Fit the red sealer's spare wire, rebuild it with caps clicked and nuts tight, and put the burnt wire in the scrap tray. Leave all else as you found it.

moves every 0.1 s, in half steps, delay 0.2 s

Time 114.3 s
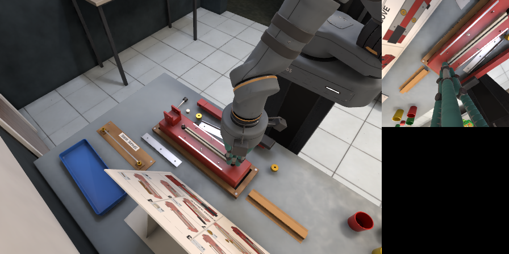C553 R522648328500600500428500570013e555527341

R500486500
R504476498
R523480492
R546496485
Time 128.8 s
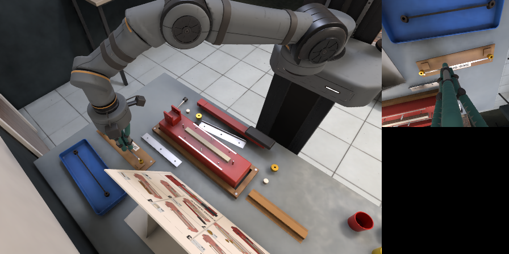C553 R440657348499600500403499523008e494556354

R612458463500502496500e590440469
R616458472e593440477
R618458482
R619458492
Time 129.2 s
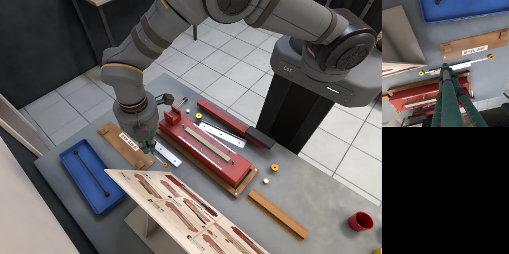C553 R462647339498600500403498524008e512540347

R618458506
R615464516
R607480519
R590500519
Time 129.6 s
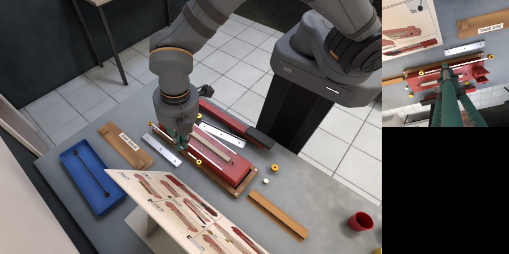C553 R487638337498600499403498524008e533526346

R567526515
R545546509
R524546504
R508534501
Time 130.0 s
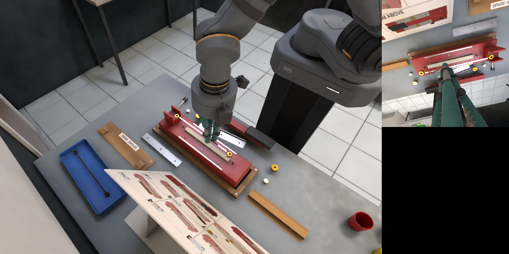C553 R507637341499600500403499524008e546519348

R502516500
R500504500
hold
hold
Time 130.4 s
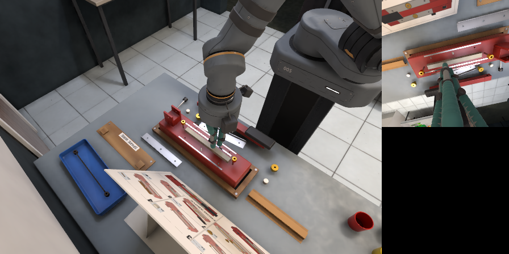C553 R510645342500600500403500524008e544523347

R500502502
R498502502
R498504502
R500508502
R500512500
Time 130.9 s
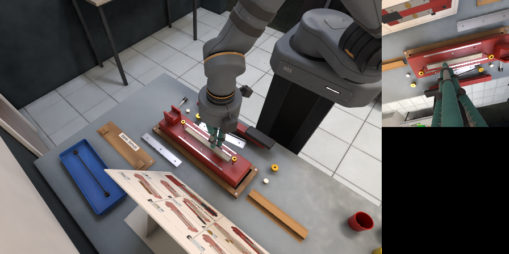C553 R510645342500600500403500524008e543523347

R500512500
R500510500
R500512500
R500512500
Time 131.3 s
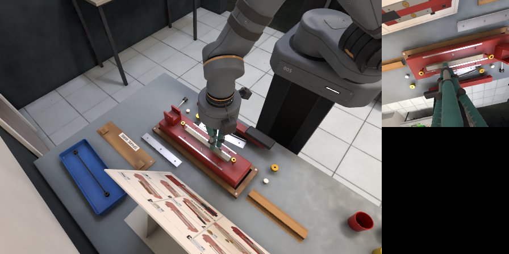C553 R510647342500600500403500524008e542524347

R500512500
R500510500
R500508500
hold
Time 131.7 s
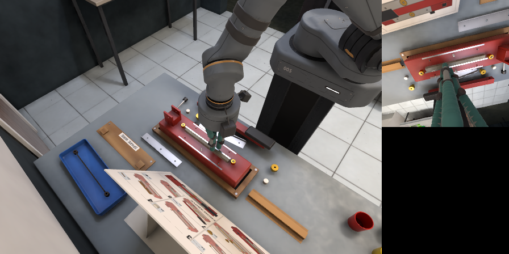C553 R510650342500600500403500524008e540526347

hold
R500502500500500500510
hold
hold
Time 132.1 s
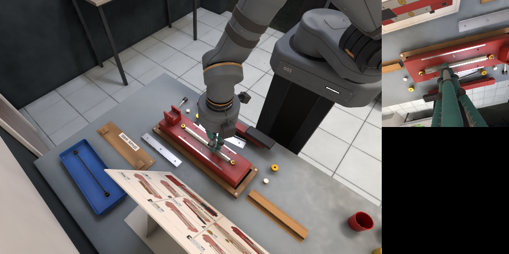C553 R510651342500600500403500524008e540527347

hold
R500502500
R502490500
R508476497
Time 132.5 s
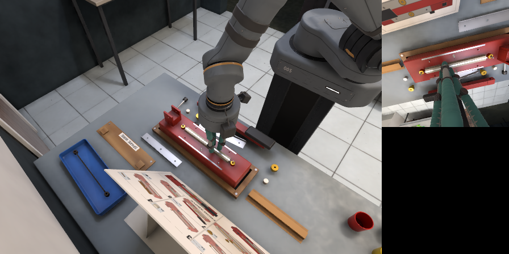C553 R510651342500600500403500524017e540526347

R530472483500506500500
R556476468500512500508
R579486454500518500500
R590498445502524500500
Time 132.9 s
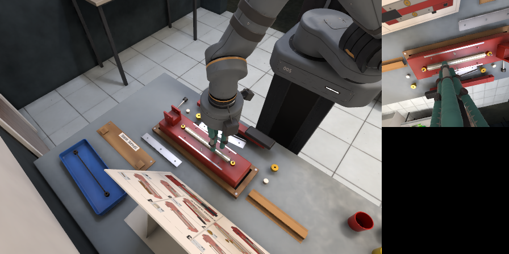C553 R512647341500600500403500526018e544523346

R596508444502530498500
R594512445500534498500
R583524452500536500500
R568536461500534500500
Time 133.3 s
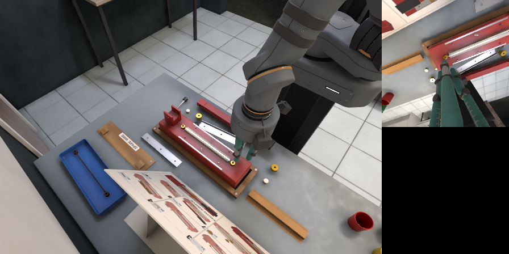C553 R531646329500600501409499542026e557520340

R549548471498530500500e521534472
R532554479498524500500
R517544490498516500500
R507530495500510500500
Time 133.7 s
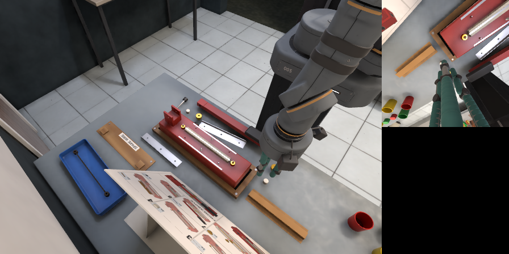C553 R546653320500600501422499563026e565525333

R502516500
R502506500
hold
hold
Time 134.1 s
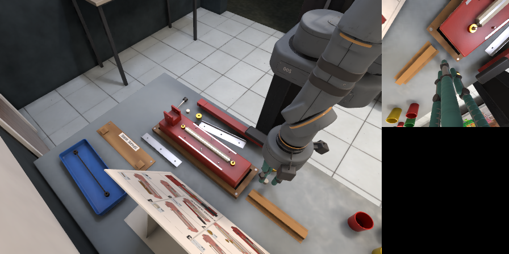C553 R548661319500600501428499570026e564531329

R498506500498500500500
R498514500
R500520500
R500522500
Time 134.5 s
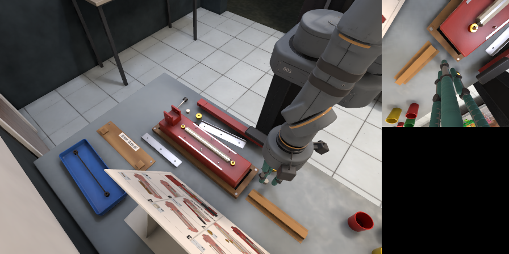C553 R548661319500600500428500569026e563531329

R500518500
R500512500
hold
R500502500500500500480
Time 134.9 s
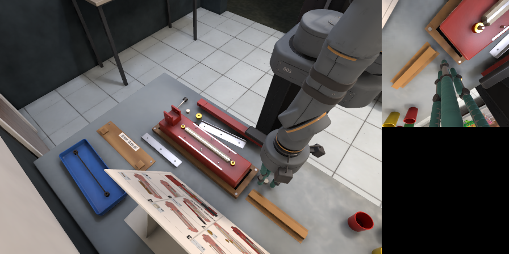C553 R548665319500600500428500570026e561535328

hold
hold
hold
hold
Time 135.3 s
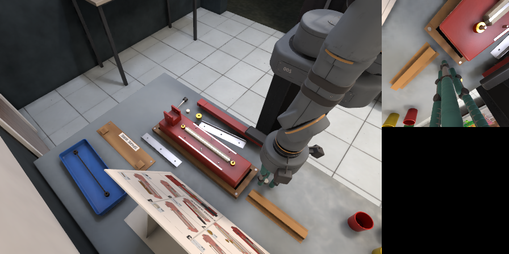C553 R548666319500600500428500570020e560535328

hold
hold
hold
R500498500
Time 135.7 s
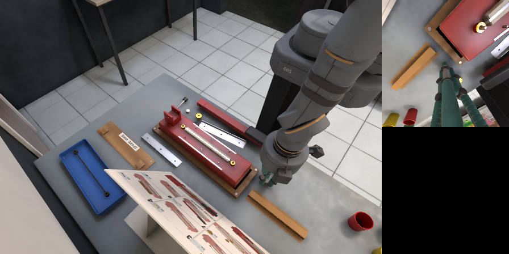C553 R548666319500600500428500570013e560535328

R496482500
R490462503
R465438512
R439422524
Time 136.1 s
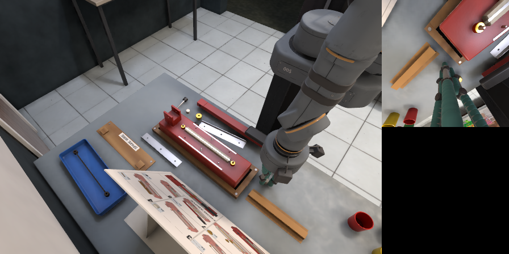C553 R548665319500600500428500570013e561534328

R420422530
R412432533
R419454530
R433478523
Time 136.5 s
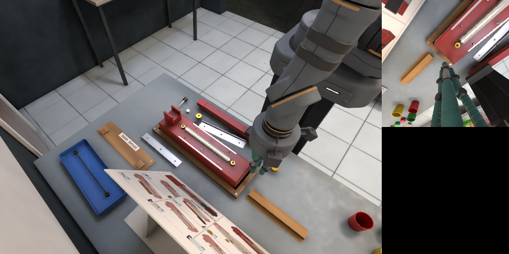C553 R537650323500600499428500570014e560523336

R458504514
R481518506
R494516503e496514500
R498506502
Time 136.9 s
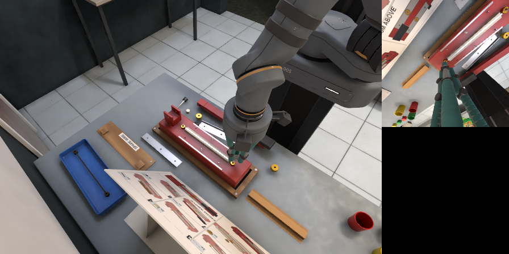C553 R523644328501600500428501569014e554521340

hold
hold
hold
R500502498
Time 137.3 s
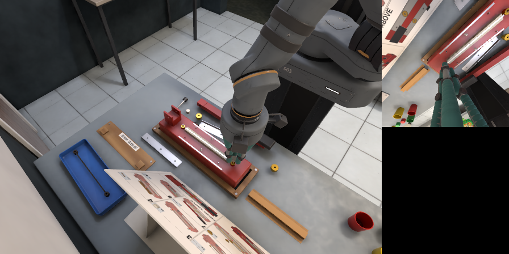C553 R522646329500600500428500570013e553523340

R502504498
R500506498
R500510500
R500512500
